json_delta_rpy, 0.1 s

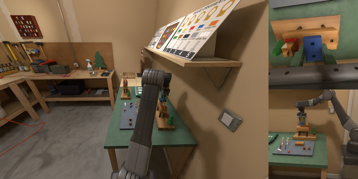R 627 -287 208, 0 0 -100, 100 -3 0, 39. Base. Camera -76 -3 693, 88 -2 -47, -2 -100 0

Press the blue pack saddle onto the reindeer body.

{"arm": {"grip": 0.27}}
